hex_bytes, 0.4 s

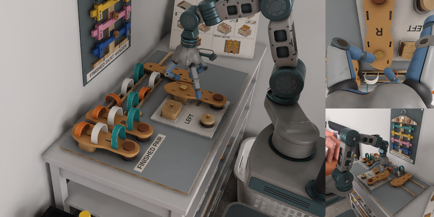R 131 786 1260, -1 100 0, -93 -1 -37, 36, tips 0 -27 127, 124 0 138, 0 27 128, -124 0 138. Base. Camera 876, 4 59 81, 100 -6 0

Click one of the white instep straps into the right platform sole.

7F97FA77A800800800C64800800800800800800800800800800800800800800800
